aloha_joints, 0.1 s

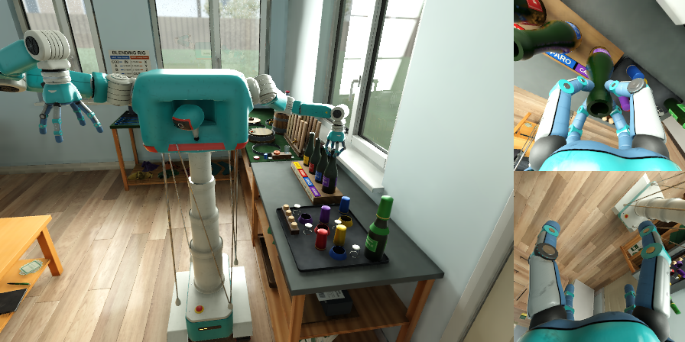R joints 82 81 -52 116 -68 105 148, 366 -316 548, 0 0 -100, 0 100 0, 126, tips 0 -73 123, 72 0 123, 0 72 123, -72 0 123. L joints -58 34 59 107 -113 94 34, -55 662 258, 0 0 -100, 18 98 0, 23, tips 0 19 121, 19 0 121, 0 -17 121, -18 0 121. Torso joints 584. Base. Camera 1176 82 793, -89 14 -44, 14 99 2
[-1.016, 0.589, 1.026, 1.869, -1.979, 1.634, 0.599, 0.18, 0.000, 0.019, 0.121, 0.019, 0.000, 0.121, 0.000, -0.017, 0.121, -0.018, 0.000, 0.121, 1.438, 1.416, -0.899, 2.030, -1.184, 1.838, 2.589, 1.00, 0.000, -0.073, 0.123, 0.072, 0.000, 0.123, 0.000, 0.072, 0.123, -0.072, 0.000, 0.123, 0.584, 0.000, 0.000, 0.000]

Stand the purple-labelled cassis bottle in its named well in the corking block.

[-1.018, 0.590, 1.030, 1.873, -1.976, 1.637, 0.601, 0.07, 0.000, 0.000, 0.109, -0.012, 0.000, 0.101, 0.000, 0.011, 0.101, 0.011, 0.000, 0.101, 1.437, 1.417, -0.899, 2.030, -1.184, 1.837, 2.587, 1.00, 0.000, -0.073, 0.123, 0.072, 0.000, 0.123, 0.000, 0.072, 0.123, -0.072, 0.000, 0.123, 0.584, 0.000, 0.000, 0.000]
